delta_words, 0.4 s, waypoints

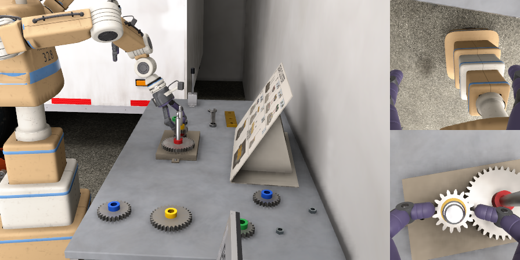R -42 499 1318, 51 85 -15, -28 0 -96, 43, tips 0 -30 130, 0 29 130. L -308 308 1615, 0 100 0, 12 0 -99, 126, tips 0 75 146, 0 -74 147. Base. Camera 562, 0 36 93, 100 -1 0

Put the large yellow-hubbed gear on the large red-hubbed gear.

R left 5 up 82 near 4 cw 1 tipleft 1 close 1t500499501i500500500 L right 0 tipaway 0
